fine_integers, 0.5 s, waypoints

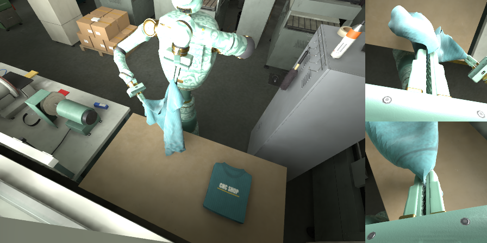R 409 -132 443, 36 76 -55, 93 -33 16, 3. L 473 117 774, 19 -12 -98, 1 -99 12, 3. Base. Camera 1019 372 1283, -55 -21 -81, -38 92 2
40949,-13156,44260,-19275,-14945,-11833,269,47298,11745,77449,30081,366,2816,305,0,0,0

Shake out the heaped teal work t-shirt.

41108,-16305,49605,-19932,-16321,-10858,323,46946,13786,77512,29114,4716,2622,0,0,5,0
